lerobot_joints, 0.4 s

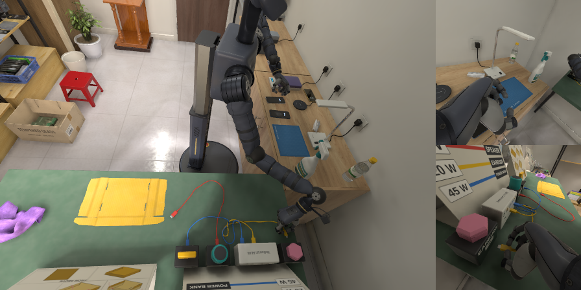R joints 29 13 27 71 -49 -105 129, 441 -592 34, 15 -43 -89, -94 -33 0, 2, tips 18 34 106, 20 57 109, 7 45 62, -10 43 56, -22 42 50. L joints 59 94 -100 139 -138 4 -100, 327 179 160, -9 -76 -64, -99 11 0, 13, tips 18 -27 106, 17 -67 108, 6 -44 74, -10 -40 66, -21 -39 60. Torso joints 776. Base. Camera 86 -864 917, -3 59 -81, 96 23 13
{"right_j1.pos": 28.7, "right_j2.pos": 12.9, "right_j3.pos": 26.8, "right_j4.pos": 70.8, "right_j5.pos": -48.7, "right_j6.pos": -105.2, "right_j7.pos": 128.6, "right_grip.pos": 2, "right_thumb_x.pos": 17.9, "right_thumb_y.pos": 34.0, "right_thumb_z.pos": 106.3, "right_index_x.pos": 20.5, "right_index_y.pos": 57.0, "right_index_z.pos": 108.8, "right_middle_x.pos": 6.7, "right_middle_y.pos": 44.7, "right_middle_z.pos": 62.2, "right_ring_x.pos": -10.1, "right_ring_y.pos": 43.4, "right_ring_z.pos": 55.6, "right_little_x.pos": -22.1, "right_little_y.pos": 42.1, "right_little_z.pos": 50.3, "left_j1.pos": 58.6, "left_j2.pos": 94.0, "left_j3.pos": -99.9, "left_j4.pos": 139.3, "left_j5.pos": -138.5, "left_j6.pos": 3.6, "left_j7.pos": -100.0, "left_grip.pos": 14, "left_thumb_x.pos": 17.5, "left_thumb_y.pos": -27.3, "left_thumb_z.pos": 106.5, "left_index_x.pos": 17.3, "left_index_y.pos": -66.9, "left_index_z.pos": 107.5, "left_middle_x.pos": 6.3, "left_middle_y.pos": -43.9, "left_middle_z.pos": 74.4, "left_ring_x.pos": -9.9, "left_ring_y.pos": -40.3, "left_ring_z.pos": 66.1, "left_little_x.pos": -21.5, "left_little_y.pos": -38.7, "left_little_z.pos": 59.7, "t1.pos": 776.2, "forward.pos": 0.0, "left.pos": 0.0, "turn_left.pos": 0.0}

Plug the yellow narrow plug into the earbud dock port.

{"right_j1.pos": 30.3, "right_j2.pos": 13.2, "right_j3.pos": 27.2, "right_j4.pos": 68.2, "right_j5.pos": -49.3, "right_j6.pos": -105.8, "right_j7.pos": 130.7, "right_grip.pos": 0, "right_thumb_x.pos": 19.0, "right_thumb_y.pos": 43.0, "right_thumb_z.pos": 102.2, "right_index_x.pos": 20.8, "right_index_y.pos": 47.1, "right_index_z.pos": 102.8, "right_middle_x.pos": 6.7, "right_middle_y.pos": 44.8, "right_middle_z.pos": 62.1, "right_ring_x.pos": -10.2, "right_ring_y.pos": 43.9, "right_ring_z.pos": 55.1, "right_little_x.pos": -21.4, "right_little_y.pos": 41.4, "right_little_z.pos": 50.8, "left_j1.pos": 58.5, "left_j2.pos": 94.0, "left_j3.pos": -99.9, "left_j4.pos": 139.2, "left_j5.pos": -138.4, "left_j6.pos": 3.6, "left_j7.pos": -100.1, "left_grip.pos": 14, "left_thumb_x.pos": 17.5, "left_thumb_y.pos": -27.0, "left_thumb_z.pos": 106.4, "left_index_x.pos": 17.2, "left_index_y.pos": -66.7, "left_index_z.pos": 107.5, "left_middle_x.pos": 6.3, "left_middle_y.pos": -43.9, "left_middle_z.pos": 74.6, "left_ring_x.pos": -10.0, "left_ring_y.pos": -40.6, "left_ring_z.pos": 65.4, "left_little_x.pos": -21.1, "left_little_y.pos": -38.7, "left_little_z.pos": 59.1, "t1.pos": 776.2, "forward.pos": 0.1, "left.pos": 0.0, "turn_left.pos": 0.0}
